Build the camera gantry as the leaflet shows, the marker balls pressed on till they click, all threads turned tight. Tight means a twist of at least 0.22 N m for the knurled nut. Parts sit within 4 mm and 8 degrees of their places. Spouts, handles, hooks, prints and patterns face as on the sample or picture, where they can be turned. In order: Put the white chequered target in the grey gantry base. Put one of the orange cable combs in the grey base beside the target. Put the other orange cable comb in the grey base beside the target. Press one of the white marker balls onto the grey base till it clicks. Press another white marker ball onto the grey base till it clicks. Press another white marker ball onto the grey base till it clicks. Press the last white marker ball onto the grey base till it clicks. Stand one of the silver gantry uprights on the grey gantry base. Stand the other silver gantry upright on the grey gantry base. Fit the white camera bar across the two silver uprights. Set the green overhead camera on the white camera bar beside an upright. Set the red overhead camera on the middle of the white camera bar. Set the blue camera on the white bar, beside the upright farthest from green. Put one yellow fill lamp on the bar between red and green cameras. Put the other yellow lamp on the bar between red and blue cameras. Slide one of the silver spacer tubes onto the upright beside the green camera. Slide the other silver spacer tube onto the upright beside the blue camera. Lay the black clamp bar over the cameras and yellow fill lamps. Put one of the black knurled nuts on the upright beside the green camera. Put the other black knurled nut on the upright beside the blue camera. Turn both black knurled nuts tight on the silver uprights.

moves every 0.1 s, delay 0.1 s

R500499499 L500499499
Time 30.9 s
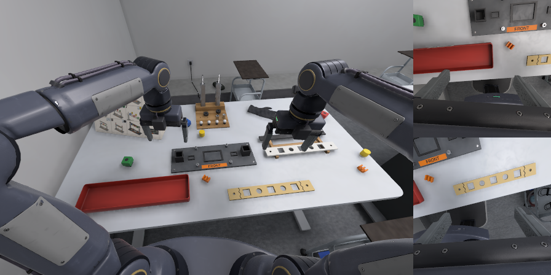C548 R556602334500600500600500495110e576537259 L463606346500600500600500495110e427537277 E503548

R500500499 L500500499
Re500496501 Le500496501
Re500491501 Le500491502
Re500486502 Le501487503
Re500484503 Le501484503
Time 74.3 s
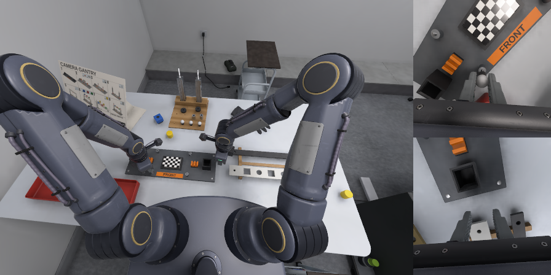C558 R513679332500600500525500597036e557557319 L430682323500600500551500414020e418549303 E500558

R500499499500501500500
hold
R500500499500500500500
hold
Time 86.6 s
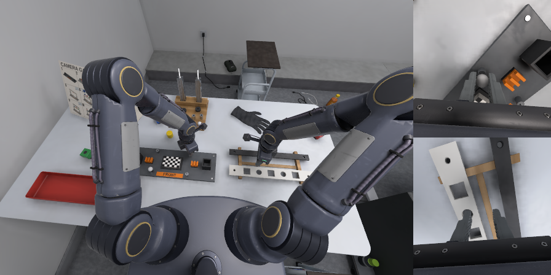C558 R555679332500600500525500597036e584553303 L474688347500600500551500414020e447560322 E500558

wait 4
L500498499
L500497499
hold
hold
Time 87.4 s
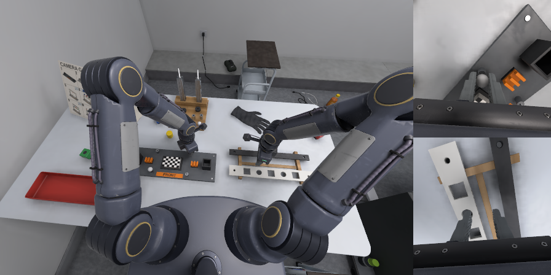C558 R555679332500600500525500597036e584553303 L474688346500600500551500414020e447560322 E500558

hold
R507499499 L500498499500500500515
R515499499
R521500499
R523500499
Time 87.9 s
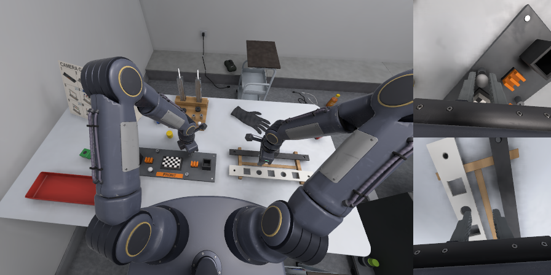C558 R559679332500600500525500597036e586553301 L475687346500600499551499414030e447560322 E500558

R520500499
R514499499 L499497499
R507499499 L499487499
L500477500
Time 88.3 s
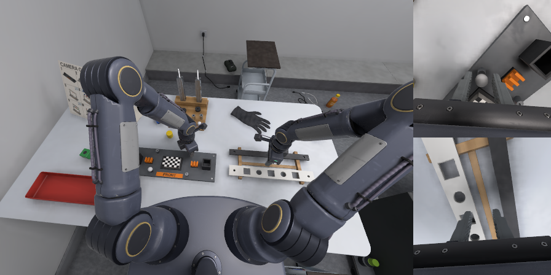C558 R567679332500600500525500597036e589553298 L474687346500600500551500414035e447559321 E500558

L500474502
L501476507
L504484521
L508493535
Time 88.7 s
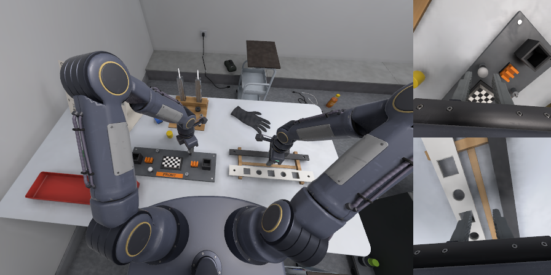C558 R568679332500600500525500597036e590553298 L475677348500600500551500414035e443554317 E500558

L510501544
L511504548501500500500
L511507550
L512508551
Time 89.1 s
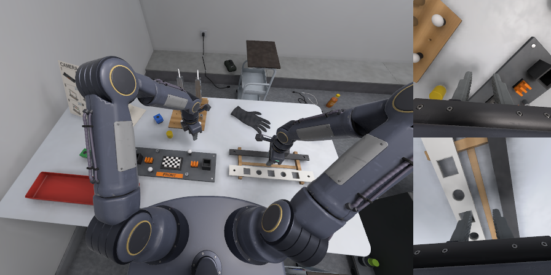C558 R568679332500600500525500597036e590553297 L478676363500600499551499414035e444561323 E500558

L511508549
L510508545
L507506535
L505503524501501499500
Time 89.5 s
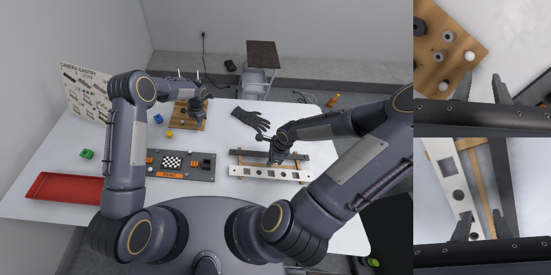C558 R568679332500600500525500597036e589553297 L484680387500600499551500414035e450577332 E500558

L503501512
hold
hold
hold
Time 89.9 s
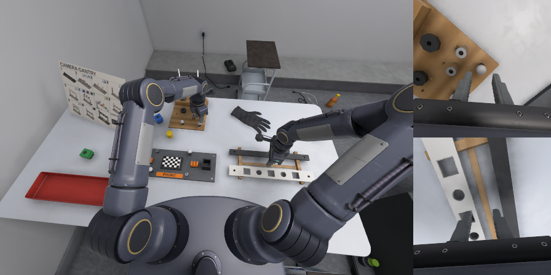C558 R568679332500600500525500597036e589553297 L485681394500600500550500413035e452582335 E500558

hold
hold
R499499500 L499499499
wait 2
R499499499
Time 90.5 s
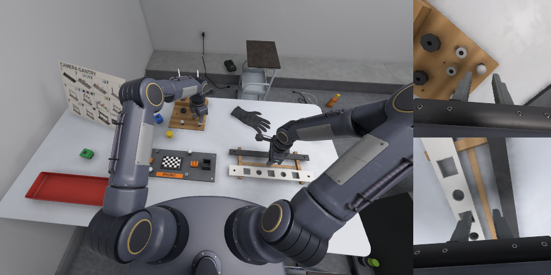C558 R568679332500600500525500597036e589553297 L485681394500600500550500413035e451582335 E500558

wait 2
L499507500
L499515500
L499520500
L499520500
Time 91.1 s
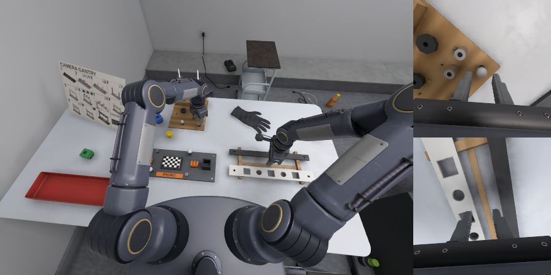C558 R567679332500600500525500597036e589553297 L485685394500600500550500413035e452585336 E500558

L499518499
L499514499500500501500
L499508499
L499502499
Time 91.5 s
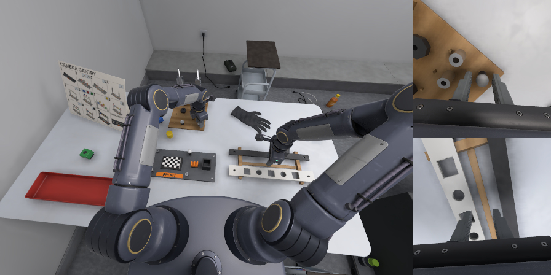C558 R567679332500600500525500597036e589553297 L485693394499600500550500413035e453590337 E500558

hold
hold
L499499499500500499475
hold
hold
